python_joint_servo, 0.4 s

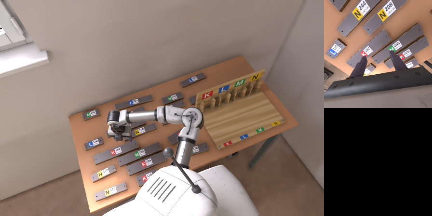R joints 47 107 -94 115 -76 80 92, 674 79 139, 0 -1 -100, -44 -90 1, 65. Torso joints 687. Base. Camera 58 45 1322, 51 -16 -84, -37 -93 -5
arm.servo_j([0.828, 1.865, -1.637, 2.015, -1.331, 1.396, 1.607])
arm.gripper.move(0.065)
torso.move(0.687)
base.move(0.000, 0.000, 0.000)

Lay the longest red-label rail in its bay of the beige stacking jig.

arm.servo_j([0.772, 1.871, -1.691, 1.995, -1.337, 1.350, 1.934])
